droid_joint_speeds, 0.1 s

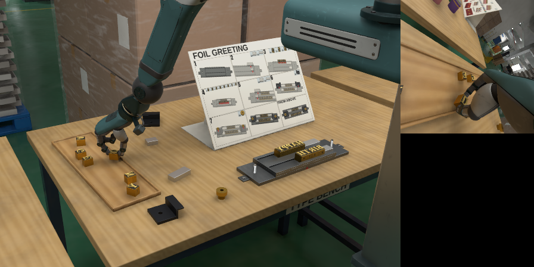R joints -30 93 62 -15 -24, 610 324 885, 20 -17 -96, 65 76 0, 11, tips 15 27 124, 15 64 126, 7 44 69. Torso joints 969. Base. Camera -409 705 1450, 76 -49 -43, -54 -84 1

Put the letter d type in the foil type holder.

[0.09, -0.61, 0.79, 0.02, 0.43, 1.00, 0.000, 0.000, 0.000, -0.002, -0.015, -0.007, 0.000, 0.000, 0.000, -0.001, 0.000, 0.000, 0.00]
